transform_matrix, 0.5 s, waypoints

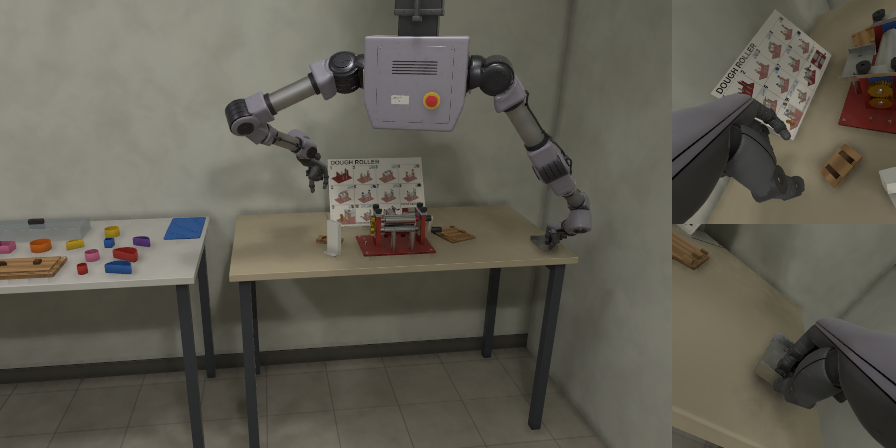R 431 -503 24, 29 9 -95, 91 29 30, 0, tips 15 42 123, 21 53 126, 5 53 125, -11 40 60, -27 38 54. L 318 385 232, 0 0 -100, -94 34 0, 32, tips 15 -14 124, 23 -79 126, 5 -44 74, -11 -40 66, -27 -37 59. Base. Camera -1669 -141 822, 92 21 -34, 22 -97 0
right matrix: -0.299 0.909 0.290 0.431 0.954 0.285 0.091 -0.503 0.000 0.304 -0.953 0.024; gripper: 0.000; thumb: 0.015 0.042 0.123; index: 0.021 0.053 0.126; middle: 0.005 0.053 0.125; ring: -0.011 0.040 0.060; little: -0.027 0.038 0.054
left matrix: -0.341 -0.940 0.002 0.318 -0.940 0.341 0.003 0.385 -0.004 -0.001 -1.000 0.232; gripper: 0.032; thumb: 0.015 -0.014 0.124; index: 0.023 -0.079 0.126; middle: 0.005 -0.044 0.074; ring: -0.011 -0.040 0.066; little: -0.027 -0.037 0.059
base: 0.000 0.000 0.000

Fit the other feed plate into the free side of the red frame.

right matrix: -0.299 0.908 0.293 0.431 0.954 0.284 0.091 -0.502 0.000 0.307 -0.952 0.049; thumb: 0.022 0.079 0.099; index: 0.019 0.029 0.113; middle: 0.005 0.034 0.113; ring: -0.011 0.041 0.057; little: -0.027 0.039 0.051
left thumb: 0.015 -0.013 0.124; index: 0.024 -0.079 0.126
